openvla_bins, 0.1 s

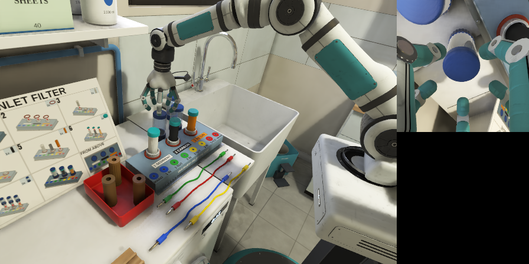R -148 -99 897, -13 82 56, -54 42 -73, 72, tips 0 -44 146, 42 -14 147, 26 36 146, -26 35 146, -42 -14 146. Base. Camera 599, 14 -81 -57

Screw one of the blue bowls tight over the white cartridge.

127 129 129 128 128 128 114 128 129 128 127 129 128 127 127 128 129 127 128 129 129 128 128 128 128
